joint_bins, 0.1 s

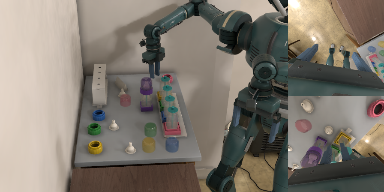R joints 82 122 -94 119 -87 79 -97, 197 -517 134, 0 9 -100, -100 -5 -1, 28. L joints 102 34 -87 90 -79 100 -122, 486 144 291, 0 0 -100, 0 -100 0, 110. Torso joints 408. Base. Camera 1387 555 962, -62 -60 -51, -69 72 0

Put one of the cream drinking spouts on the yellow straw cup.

131 120 115 112 135 114 147 65 128 128 128 128 128 128 128 255 128 128 128 128
